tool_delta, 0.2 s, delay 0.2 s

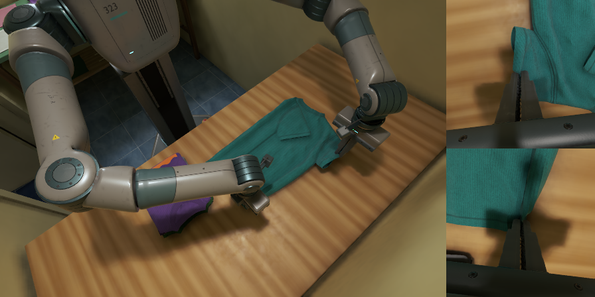R 1 713 180, 0 100 0, 62 0 -78, 3. L 317 675 332, 0 100 0, -62 0 79, 3. Base. Camera 1540, -10 87 48, 99 11 0

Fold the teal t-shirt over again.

R500493489500500500498 L500533459499500500499 B500500500
